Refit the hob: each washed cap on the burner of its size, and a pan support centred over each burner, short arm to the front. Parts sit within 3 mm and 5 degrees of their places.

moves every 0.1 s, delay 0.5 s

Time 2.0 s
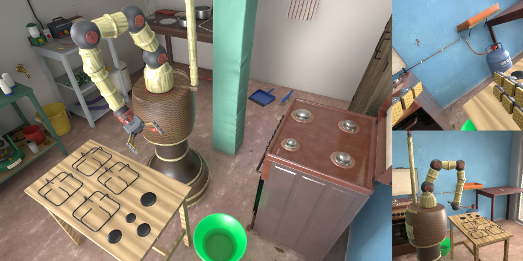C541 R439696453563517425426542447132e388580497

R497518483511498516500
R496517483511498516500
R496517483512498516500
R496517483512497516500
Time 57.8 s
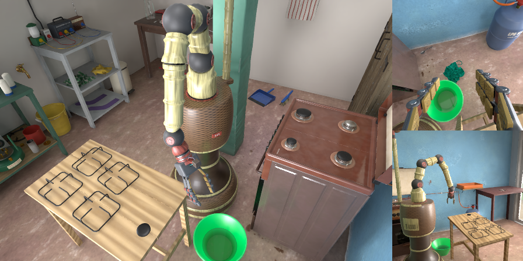C541 R496715393537584460425501434073e483562466

R450512486511508508500
R450512486511508508500
R448511485511508508500
R449512486510507507500
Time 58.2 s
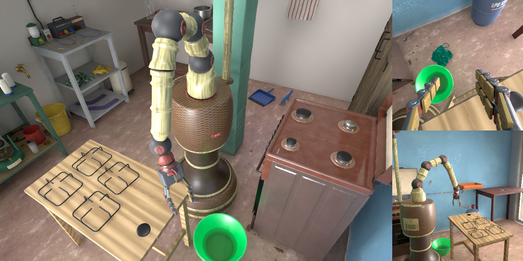C541 R471721387520593471415501447073e473565455

R455514488509506506500
R466516491507505505500
R480516494505503504500
R491513497
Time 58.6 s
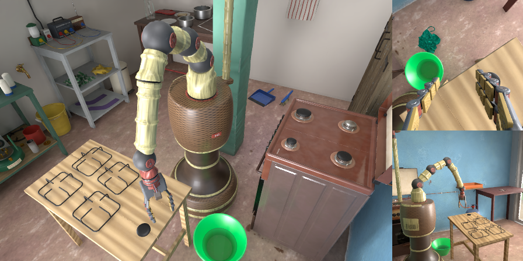C541 R452727383510598483411502455073e467571449

R499506499501501502500
R501500500
R501497500499500501500
hold
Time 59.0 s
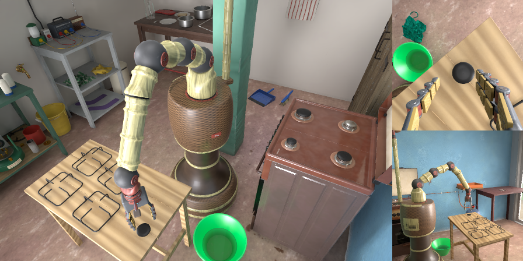C541 R434734378503600497407501464073e460584443

R500498501
hold
hold
R502498500
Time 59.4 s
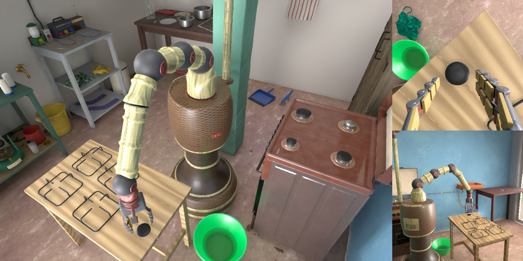C541 R431737377500600500406500466073e459589441

R502497500
hold
hold
hold
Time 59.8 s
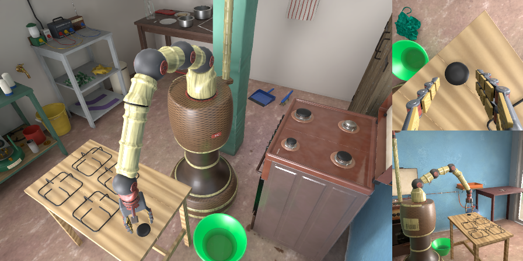C541 R431737377500600499406500465073e459588442

R500508502
R500518502
R501524503
R500520501
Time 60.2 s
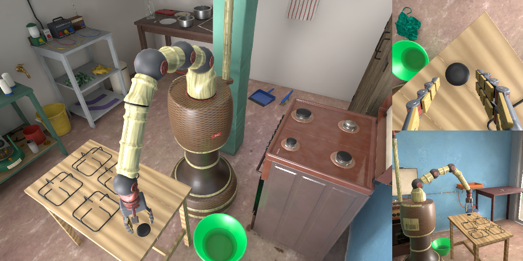C541 R432737377500600499406500465073e460588442

R500514501
R500508501
hold
R501500502
